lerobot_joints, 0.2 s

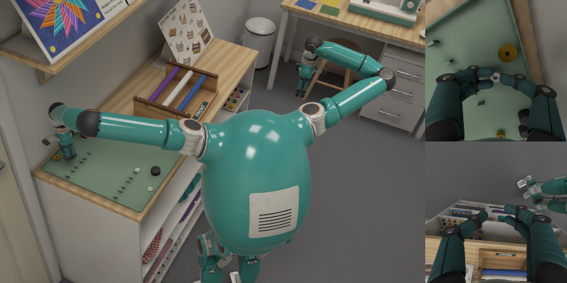R joints 103 107 -63 127 -65 95 77, 349 -339 219, 0 0 -100, -87 50 0, 28, tips 0 -23 145, 12 22 147, -12 22 147. L joints 103 109 -119 79 -65 60 3, 356 658 18, -1 1 -100, 93 37 -1, 8, tips 0 14 129, 12 -11 131, -12 -11 130. Torso joints 430. Base. Camera -1007 555 1403, 67 -25 -70, -28 -96 8
{"right_j1.pos": 103.5, "right_j2.pos": 107.3, "right_j3.pos": -63.4, "right_j4.pos": 127.4, "right_j5.pos": -65.4, "right_j6.pos": 94.5, "right_j7.pos": 76.8, "right_grip.pos": 22, "right_thumb_x.pos": 0.0, "right_thumb_y.pos": -22.8, "right_thumb_z.pos": 145.1, "right_index_x.pos": 11.5, "right_index_y.pos": 21.9, "right_index_z.pos": 146.5, "right_middle_x.pos": -11.5, "right_middle_y.pos": 22.2, "right_middle_z.pos": 146.9, "left_j1.pos": 103.3, "left_j2.pos": 108.7, "left_j3.pos": -119.0, "left_j4.pos": 79.3, "left_j5.pos": -64.6, "left_j6.pos": 60.2, "left_j7.pos": 3.4, "left_grip.pos": 6, "left_thumb_x.pos": 0.0, "left_thumb_y.pos": 13.9, "left_thumb_z.pos": 128.5, "left_index_x.pos": 11.5, "left_index_y.pos": -10.9, "left_index_z.pos": 130.6, "left_middle_x.pos": -11.5, "left_middle_y.pos": -11.3, "left_middle_z.pos": 130.4, "t1.pos": 430.0, "forward.pos": 0.0, "left.pos": 0.0, "turn_left.pos": 0.0}

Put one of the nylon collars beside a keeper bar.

{"right_j1.pos": 103.4, "right_j2.pos": 107.3, "right_j3.pos": -63.4, "right_j4.pos": 127.4, "right_j5.pos": -65.4, "right_j6.pos": 94.5, "right_j7.pos": 76.7, "right_grip.pos": 22, "right_thumb_x.pos": 0.0, "right_thumb_y.pos": -22.9, "right_thumb_z.pos": 145.1, "right_index_x.pos": 11.5, "right_index_y.pos": 21.5, "right_index_z.pos": 146.5, "right_middle_x.pos": -11.5, "right_middle_y.pos": 22.3, "right_middle_z.pos": 146.9, "left_j1.pos": 103.3, "left_j2.pos": 108.7, "left_j3.pos": -119.0, "left_j4.pos": 79.4, "left_j5.pos": -64.6, "left_j6.pos": 60.1, "left_j7.pos": 3.4, "left_grip.pos": 0, "left_thumb_x.pos": 0.0, "left_thumb_y.pos": 12.2, "left_thumb_z.pos": 128.0, "left_index_x.pos": 11.5, "left_index_y.pos": -9.1, "left_index_z.pos": 129.8, "left_middle_x.pos": -11.5, "left_middle_y.pos": -8.6, "left_middle_z.pos": 129.3, "t1.pos": 430.0, "forward.pos": 0.0, "left.pos": 0.2, "turn_left.pos": 0.0}
